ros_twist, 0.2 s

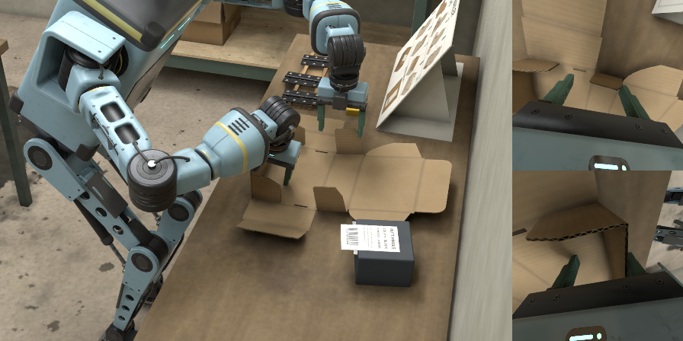R 464 -147 22, -16 25 -95, -99 -6 15, 69. L 586 16 79, 1 0 -100, 100 6 1, 83. Base. Camera 920 -1525 1119, -27 75 -60, 94 34 0

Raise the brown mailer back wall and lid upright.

right_twist: {linear: {x: 0.000, y: 0.000, z: 0.000}, angular: {x: 0.00, y: 0.00, z: 0.00}}
right_gripper: {position: 0.070}
left_twist: {linear: {x: -0.111, y: -0.005, z: 0.044}, angular: {x: -0.03, y: 0.02, z: 0.02}}
left_gripper: {position: 0.064}
cmd_vel: {linear: {x: 0.000, y: 0.000}, angular: {z: 0.00}}
